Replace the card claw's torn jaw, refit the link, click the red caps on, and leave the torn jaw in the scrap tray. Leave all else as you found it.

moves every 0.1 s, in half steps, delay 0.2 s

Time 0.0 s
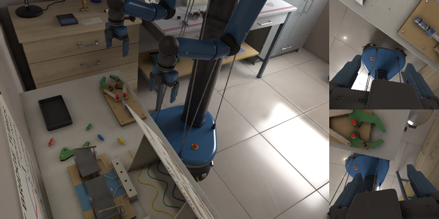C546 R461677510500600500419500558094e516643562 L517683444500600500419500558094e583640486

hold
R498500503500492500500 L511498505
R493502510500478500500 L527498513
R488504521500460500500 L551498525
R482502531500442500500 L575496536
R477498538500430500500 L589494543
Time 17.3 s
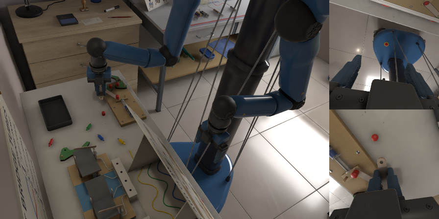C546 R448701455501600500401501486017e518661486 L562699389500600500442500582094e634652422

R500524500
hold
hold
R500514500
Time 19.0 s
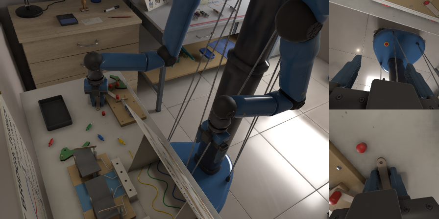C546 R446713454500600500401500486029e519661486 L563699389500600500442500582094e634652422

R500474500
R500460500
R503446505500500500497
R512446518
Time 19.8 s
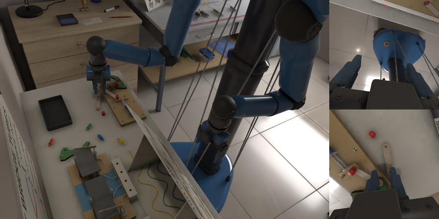C546 R453697464499600499401499486026e524662489 L562699389500600500442500582094e634652422

R553500580
R541500563
R529502541
R513502520
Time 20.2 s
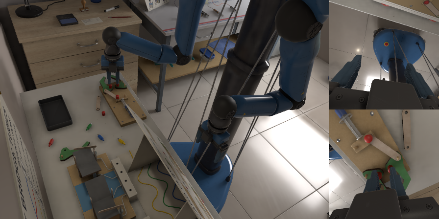C546 R463697479499600499401499486026e538662493 L563699389500600500442500582094e634652422

hold
hold
hold
R500514500
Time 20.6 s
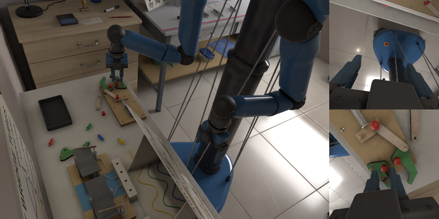C546 R465698481500600500401500486026e541662494 L562699389500600500442500582094e634652422

R500528500
R500532500
R500528500
R500522500
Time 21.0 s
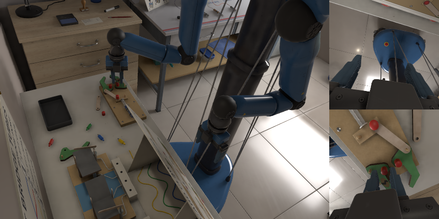C546 R465703481500600500401500486026e542662494 L563699389500600500442500582094e634652422

R500514500
hold
hold
R500500500500500500475
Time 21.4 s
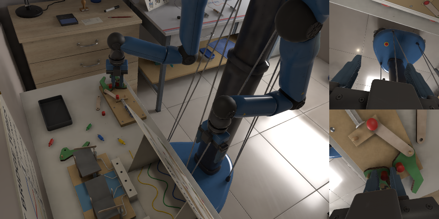C546 R465706481500600500401500486026e543662494 L563699389500600500442500582094e634652422

hold
hold
hold
hold
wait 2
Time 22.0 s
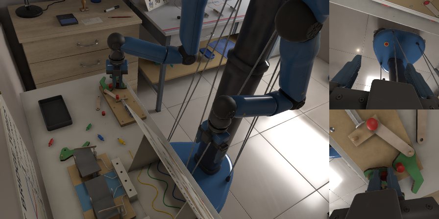C546 R465706481500600500401500486014e543662494 L562699389500600500442500582094e634652422

hold
R500496500
R500494500
R500488500
R500482500
R500484500
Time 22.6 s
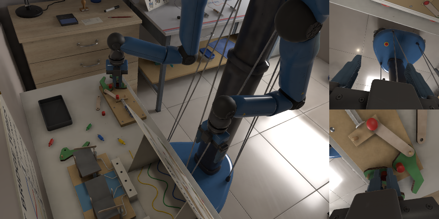C546 R465705481500600500401500486014e542662494 L562699389500600500442500582094e634652422

R498482499
R486474496
R471470492
R444480483
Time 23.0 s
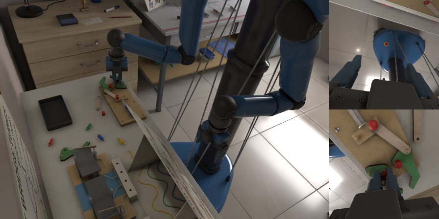C546 R463700481499600500401499486014e540662494 L563699389500600500442500582094e634652422

R420492475
R408500472
R410506472
R429522479
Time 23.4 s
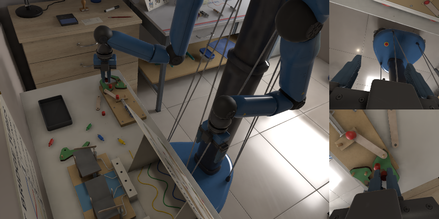C546 R447698476500600500401500486014e523662490 L563699389500600500442500582094e634652422

R452538485
R477544492
R494538498
R500522500
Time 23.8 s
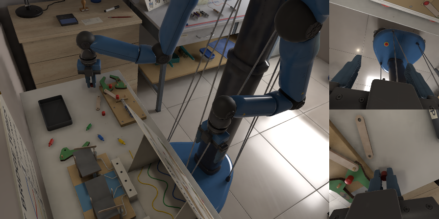C546 R436705472500600500401500486014e513660488 L562699389500600500442500582094e634652422

hold
hold
R502514501
R502526501
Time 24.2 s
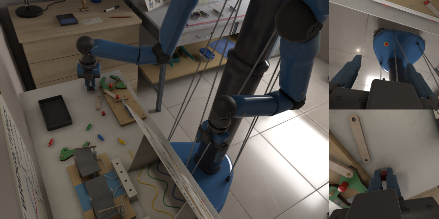C546 R436708472500600500401500486014e513660488 L563699389500600500442500582094e634652422

R502524501
R500518500500500500511
hold
hold
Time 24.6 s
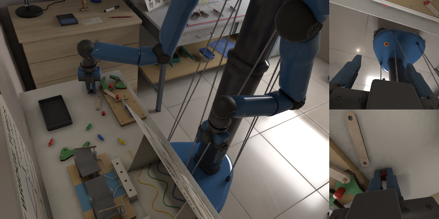C546 R436713472500600500401500486014e514660488 L563699389500600500442500582094e634652422

hold
hold
hold
hold
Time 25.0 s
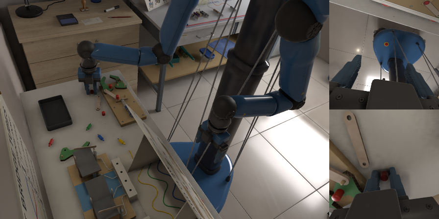C546 R436713472500600500401500486025e514660488 L563699389500600500442500582094e634652422

R500500500
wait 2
R500494500
R500488500
R500482500
R500474500
R502458501
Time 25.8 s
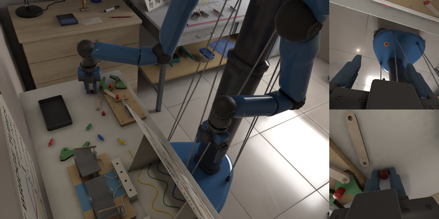C546 R436711472500600500401500486025e514660488 L562699389500600500442500582094e634652422

R505446503500498500509
R521448514500492500500
R542458528501486498500
R565476542501478498500
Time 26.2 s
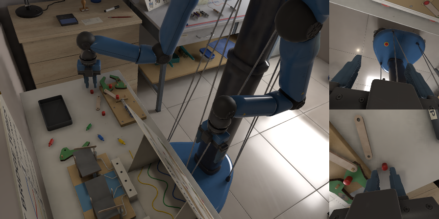C546 R438701474499600500401499483026e515661489 L562699389500600500442500582094e634652422

R583494553500470500500
R591502557500468500500
R585502553500470500500
R564508540502476499500
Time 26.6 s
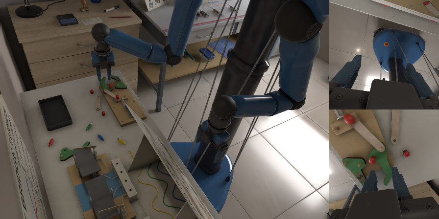C546 R455698485500600499407499463034e531663492 L562699389500600500442500582094e634652422

R541512525502484499500
R520508511
R505504503
hold
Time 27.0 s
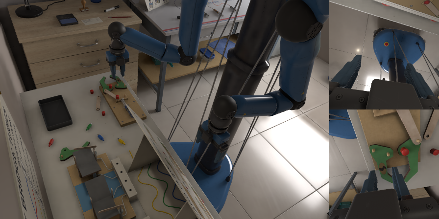C546 R465699491500600500412500452034e542662493 L563699389500600500442500582094e634652422

hold
R500516500
R500532500
R500536500
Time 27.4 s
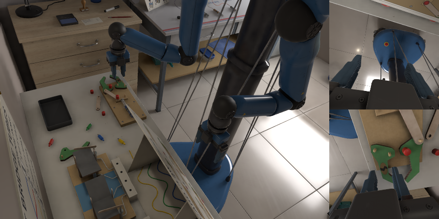C546 R465701491500600500412500452034e542662493 L562699389500600500442500582094e634652422

R500534500
R500524500
R500516500
hold
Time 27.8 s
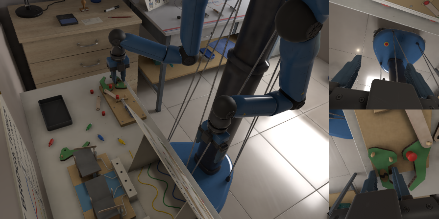C546 R465708491500600500412500452034e544662493 L562699389500600500442500582094e634652422

hold
R500500500500500500494
hold
hold
R500500500500500500494
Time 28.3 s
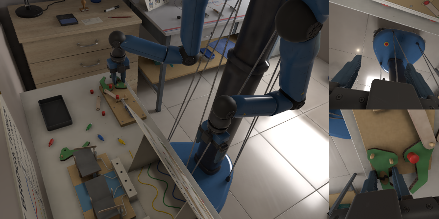C546 R465709491500600500412500452034e544662493 L563699389500600500442500582094e634652422

hold
R500500500500500500494
hold
hold
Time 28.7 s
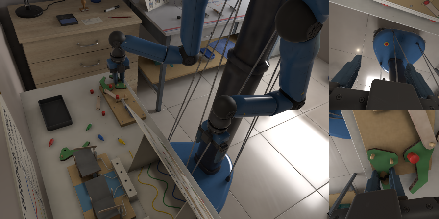C546 R465709491500600500412500452022e544662493 L563699389500600500442500582094e634652422

hold
R500500500500500500494
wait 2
R500496500
R500492500
R500490500
R500488500
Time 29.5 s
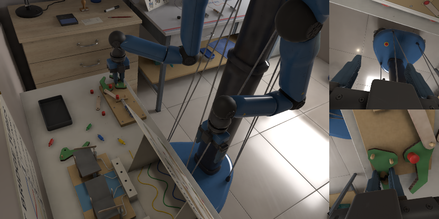C546 R465709491500600500412500452021e544662493 L562699389500600500442500582094e634652422

R500482500
R500480500
R500480500
R498478499
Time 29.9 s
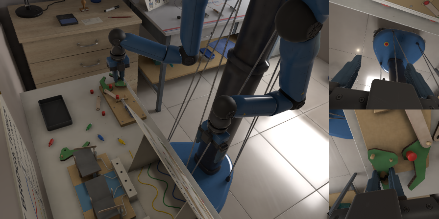C546 R465705491500600500412500452021e543662493 L562699389500600500442500582094e634652422

R492472492
R480468480
R461478461
R441490443
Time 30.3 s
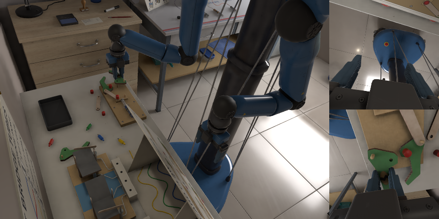C546 R463700489500600500412500452021e539662493 L563699389500600500442500582094e634652422

R431498432
R428500429
R428500429
R428498429498502501500
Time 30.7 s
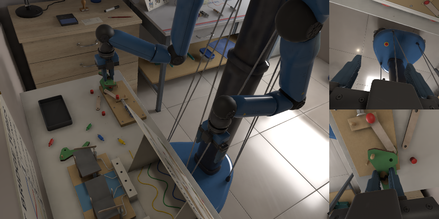C546 R450698476501600501412501452021e523662490 L562699389500600500442500582094e634652422

R428498429
R428498429
R428500429
R428500429
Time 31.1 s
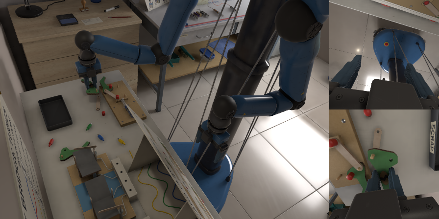C546 R434698461501600500412501453021e505658483 L563699389500600500442500582094e634652422

R426498429499502502500
R428500429
R433504433
R439510441
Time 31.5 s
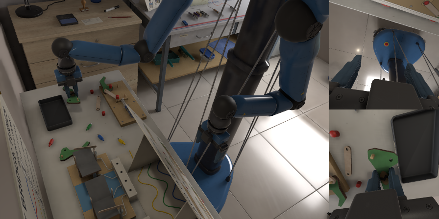C546 R418698444500600500411501453021e489649473 L562699389500600500442500582094e634652422

R458520462
R478526482
R493518494
hold
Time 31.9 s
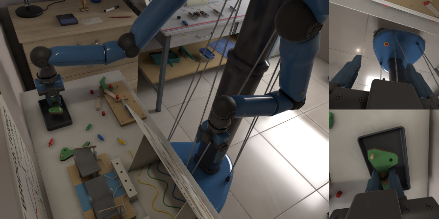C546 R407701433500600500412501453021e479640467 L562699389500600500442500582094e634652422

R501500502
hold
R499502502
R508510502
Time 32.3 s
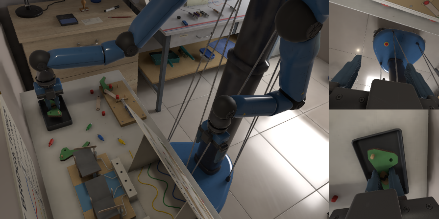C546 R406703433500600500411500453021e479640467 L563699389500600500442500582094e634652422

R514518504
R512524503500498500500
R508528502
R504528501
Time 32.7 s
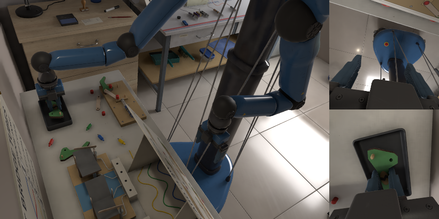C546 R408705433500600500412500453021e480642468 L562699389500600500442500582094e634652422

R500524500
R498518499
R500512500500500500510
hold
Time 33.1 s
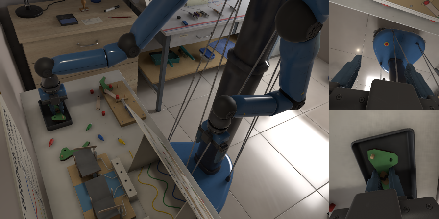C546 R409711434500600500412500453021e480641467 L562699389500600500442500582094e634652422

hold
hold
hold
hold
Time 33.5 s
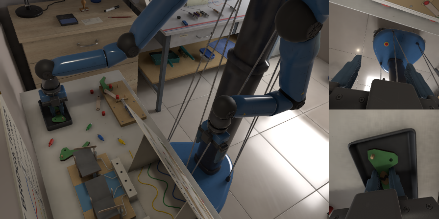C546 R409712434500600500412500453031e480641467 L563699389500600500442500582094e634652422

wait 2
R500496500
R500490500
R500482500
R500478500
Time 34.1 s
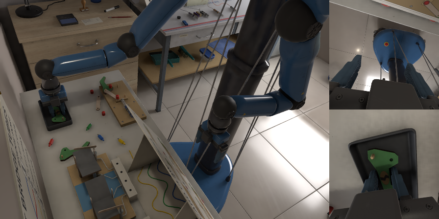C546 R409712434500600500412500453031e480641467 L562699389500600500442500582094e634652422

R499472502
R500468500500502500503
R506466491500508500500
R513466481500518500500
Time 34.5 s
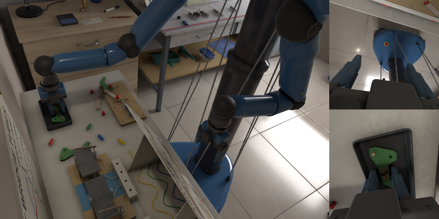C546 R408706434500600500412500453031e481642468 L562699389500600500442500582094e634652422

R523476459500538500500
R537488437500556500500
R544496427501568498500
R548498421500574500500
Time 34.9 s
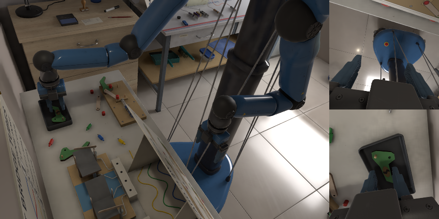C546 R412700427500600500404500474034e484643464 L562699389500600500442500582094e634652422

R549498418500576500500
R550500418498578499500
R548500420498578499500
R548500420500576500500
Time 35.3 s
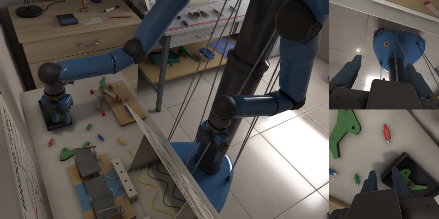C546 R423700409500600500405500530034e488642456 L562699389500600500442500582094e634652422

R547498423500572500500
R543500431498566499500
R532504448498550499500
R521504466498532499500
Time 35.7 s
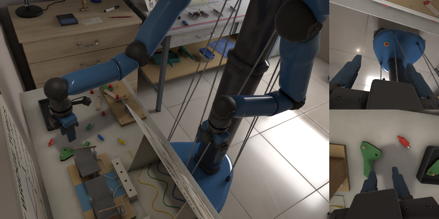C546 R434700392500600500436499577034e490638448 L562699389500600500442500582094e634652422

R508502484498516499500
hold
R500500500500500500500
hold
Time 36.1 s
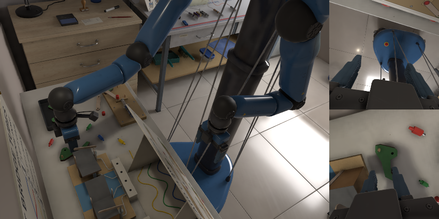C546 R438701385500600500453500588034e491637445 L563699389500600500442500582094e634652422

R500502500
R501512504
R500526508
R499534510
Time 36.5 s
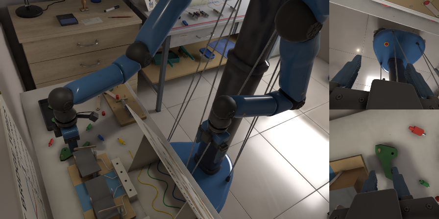C546 R438702385500600500453500588034e491637445 L563699389500600500442500582094e634652422

R502536509
R503534505
R501528502
R500520500500502500500
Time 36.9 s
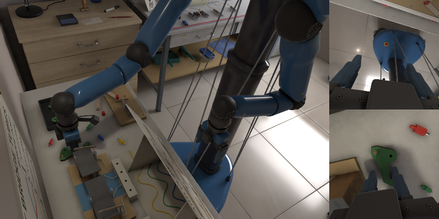C546 R438709387500600500453500588034e491637446 L562699389500600500442500582094e634652422

R500514500
hold
hold
R500500500500500500494
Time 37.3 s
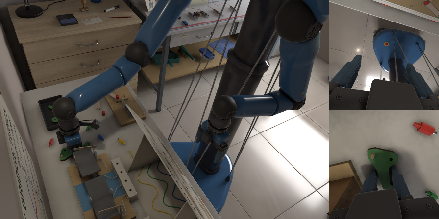C546 R438713387500600500454500589034e490637445 L563699389500600500442500582094e634652422

hold
hold
R500500500500500500494
hold
R500500500500500500494
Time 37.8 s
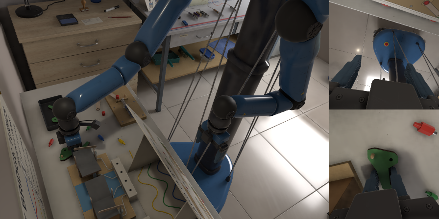C546 R438713387500600500454500589023e490637445 L563699389500600500442500582094e634652422

hold
R500500500500500500494
hold
hold
R500488500
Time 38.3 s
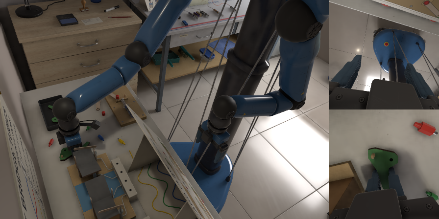C546 R438713387500600500454500589021e490636445 L563699389500600500442500582094e634652422

R500474500
R500458500
R501446504500498500500
R504444516500492500500
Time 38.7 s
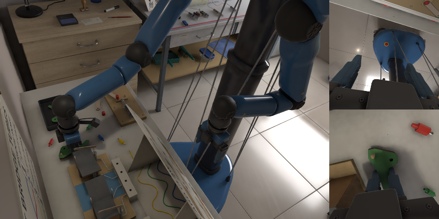C546 R438708387500600500454500589021e491638446 L562699389500600500442500582094e634652422

R508450531500486500500
R515470554501478498500
R519490571502470499500
R521500578502466501500
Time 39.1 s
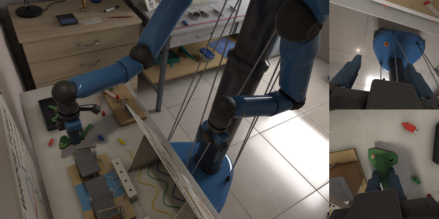C546 R440698394500600499445500583021e495644452 L563699389500600500442500582094e634652422

R520500580500464500500
R520500580501464498500
R521502578502466499500
R520502580502466501500
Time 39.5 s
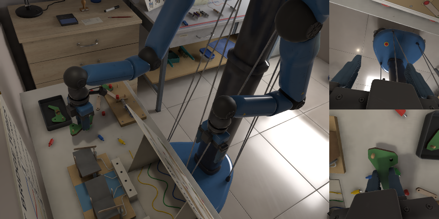C546 R444697411500600499424500565021e503653465 L562699389500600500442500582094e634652423

R520500580500464500500
R522500580500464500500
R522500580502466501500
R521500578502466501500
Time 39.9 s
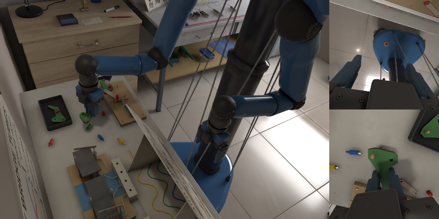C546 R449697429500600499409500542021e511658476 L562699389500600500442500582094e634652422

R521500578502466499500
R521502578501466498500
R521502578500464500500
R520500580502464501500
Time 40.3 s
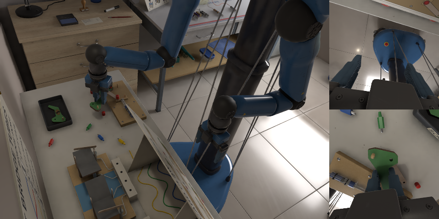C546 R454698447500600499401500517021e520661485 L563699389500600500442500582094e634652422

R520498580502466501500
R521500578502466501500
R521500578502464501500
R519500577500464500500
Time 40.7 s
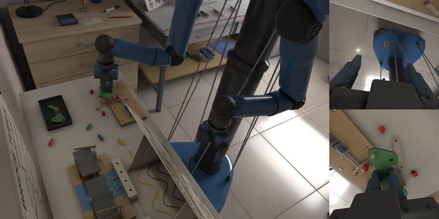C546 R458698465500600500401500490021e530662491 L563699389500600500442500582094e634652422

R519500577500466500500
R519502575502466501500
R519504571502468501500
R513510553502478501500
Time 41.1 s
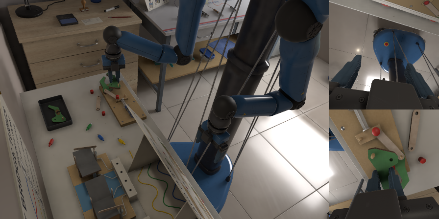C546 R463698482500600499407500463021e539662493 L562699389500600500442500582094e634652422

R508516533502486501500
R504512516
hold
hold
